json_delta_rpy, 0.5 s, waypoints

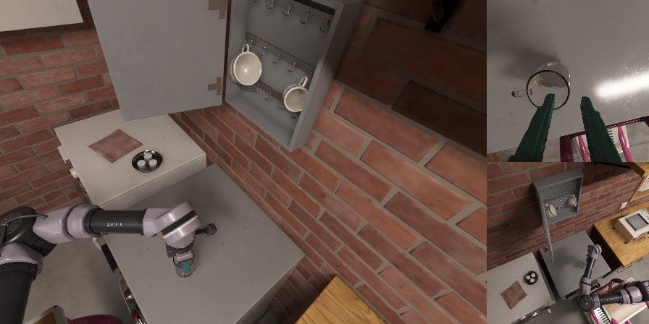R 639 80 147, 0 0 -100, -36 -93 0, 34. Camera 526 -192 903, 51 47 -72, 75 -65 11

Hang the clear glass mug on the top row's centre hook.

{"arm": {"position": {"x": -0.6, "y": -0.3, "z": -60.3}}}
